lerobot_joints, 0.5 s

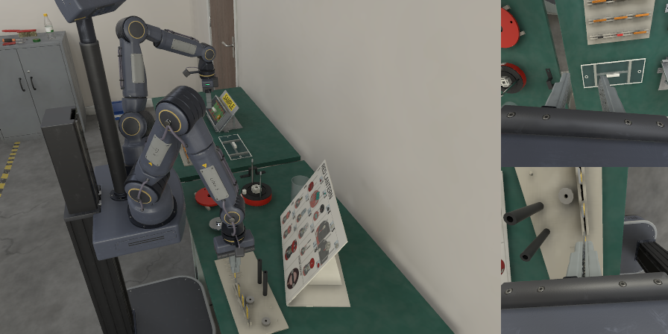R joints 29 20 -15 128 -29 20 -107, 268 -400 98, 0 -1 -100, -100 0 0, 1. L joints -22 7 -42 102 -15 66 -26, 380 370 309, 0 0 -100, 20 98 0, 40. Torso joints 585. Base. Camera 59 -1211 983, 26 81 -53, 95 -31 -1
{"right_j1.pos": 29.4, "right_j2.pos": 20.2, "right_j3.pos": -15.1, "right_j4.pos": 128.1, "right_j5.pos": -28.6, "right_j6.pos": 20.4, "right_j7.pos": -107.0, "right_grip.pos": 1, "left_j1.pos": -22.0, "left_j2.pos": 7.4, "left_j3.pos": -42.1, "left_j4.pos": 101.7, "left_j5.pos": -14.9, "left_j6.pos": 66.4, "left_j7.pos": -25.8, "left_grip.pos": 36, "t1.pos": 584.5, "forward.pos": 0.0, "left.pos": 0.0, "turn_left.pos": 0.0}

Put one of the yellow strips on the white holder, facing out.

{"right_j1.pos": -2.0, "right_j2.pos": 18.6, "right_j3.pos": -16.3, "right_j4.pos": 136.0, "right_j5.pos": -35.9, "right_j6.pos": 25.6, "right_j7.pos": -70.8, "right_grip.pos": 0, "left_j1.pos": -22.0, "left_j2.pos": 7.5, "left_j3.pos": -42.1, "left_j4.pos": 101.6, "left_j5.pos": -14.8, "left_j6.pos": 66.4, "left_j7.pos": -25.8, "left_grip.pos": 36, "t1.pos": 584.2, "forward.pos": 0.0, "left.pos": 0.0, "turn_left.pos": 0.0}
